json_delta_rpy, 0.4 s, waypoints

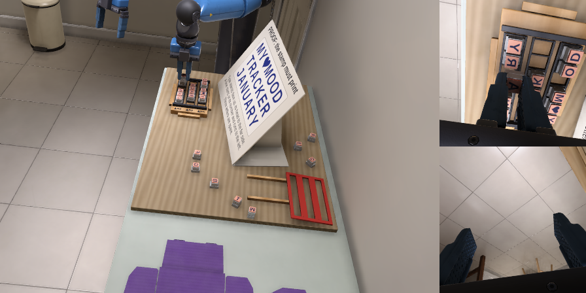R 418 -350 126, 25 -7 -97, 26 97 0, 94. L 512 -21 90, 0 0 -100, -26 97 0, 17. Base. Camera 1617 379 839, -73 -16 -67, -31 94 12

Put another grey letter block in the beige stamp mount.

{"right": {"position": {"x": -0.4, "y": 0.3, "z": 0.3}, "rotation": {"roll": 0.1, "pitch": -0.1, "yaw": -0.1}}, "left": {"position": {"x": 7.5, "y": -2.0, "z": -2.3}, "rotation": {"roll": -0.3, "pitch": 0.1, "yaw": 0.6}, "grip": 0.00}, "base": {"forward": 0.0, "left": -0.1, "turn_left": 0.0}}
